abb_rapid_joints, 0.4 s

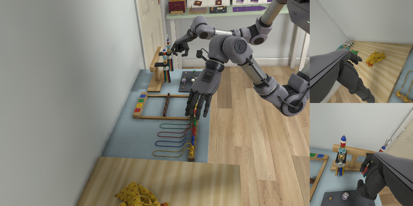R joints 7 26 102 9 -73 52, 528 -437 178, 17 20 -97, 75 -66 -1, 11, tips 15 28 108, 23 65 110, 5 43 74, -11 40 66, -27 38 59. L joints 30 8 115 160 111 -146, 559 266 330, 9 0 -100, -67 -74 -6, 96, tips 15 12 123, 26 -105 124, 5 -106 125, -16 -106 122, -40 -102 103. Torso joints 599. Base. Camera 711 1066 934, 0 -82 -58, -99 8 -11
T_ROB_R: MoveAbsJ [6.7,26.0,102.3,9.2,-72.7,52.0], vmax, fine, tool0;
T_ROB_R: g_MoveTo 11.3;
T_ROB_R: Set_thumb [15.1,28.0,108.1];
T_ROB_R: Set_index [22.5,65.3,109.9];
T_ROB_R: Set_middle [5.0,43.2,73.8];
T_ROB_R: Set_ring [-11.3,40.4,65.7];
T_ROB_R: Set_little [-27.1,37.8,59.5];
T_ROB_L: MoveAbsJ [29.9,7.6,115.1,159.8,111.5,-146.5], vmax, fine, tool0;
T_ROB_L: g_MoveTo 96.0;
T_ROB_L: Set_thumb [15.0,12.0,123.1];
T_ROB_L: Set_index [25.9,-105.4,124.4];
T_ROB_L: Set_middle [5.0,-106.2,125.3];
T_ROB_L: Set_ring [-16.1,-106.4,121.7];
T_ROB_L: Set_little [-39.7,-102.0,103.2];
Set_torso [598.7];
Set_base [0.0,0.0,0.0];

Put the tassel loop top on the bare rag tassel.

T_ROB_R: MoveAbsJ [-5.7,28.3,99.7,10.1,-57.6,38.6], vmax, fine, tool0;
T_ROB_R: g_MoveTo 11.5;
T_ROB_R: Set_thumb [15.2,27.8,108.1];
T_ROB_R: Set_index [22.4,65.4,109.8];
T_ROB_R: Set_middle [5.0,43.2,73.9];
T_ROB_R: Set_ring [-11.5,40.2,65.3];
T_ROB_R: Set_little [-27.4,37.8,59.0];
T_ROB_L: MoveAbsJ [29.9,7.6,115.1,159.7,111.4,-146.5], vmax, fine, tool0;
Set_base [0.0,-0.1,0.0];
